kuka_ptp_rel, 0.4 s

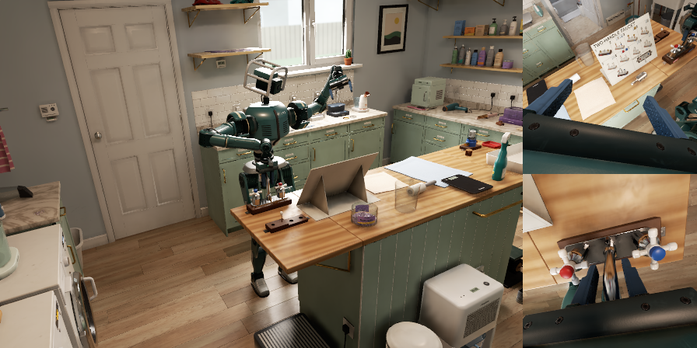R joints 100 54 -107 117 -88 80 63, 401 -218 1022, -1 0 -100, -3 -100 0, 37. L joints 99 123 -38 113 138 -93 140, 204 432 1379, 73 -37 -57, -63 -69 -36, 110. Torso joints 479. Base. Camera 1987 -1058 1811, -83 42 -38, 47 88 -6

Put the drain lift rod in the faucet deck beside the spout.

R: PTP_REL {A1 0.55, A2 0.10, A3 0.36, A4 0.15, A5 0.60, A6 0.59, A7 -0.01}
R: GRIP(39.6)
L: PTP_REL {A1 0.05, A2 0.05, A3 -0.02, A4 -0.02, A5 0.03, A6 -0.04, A7 -0.04}
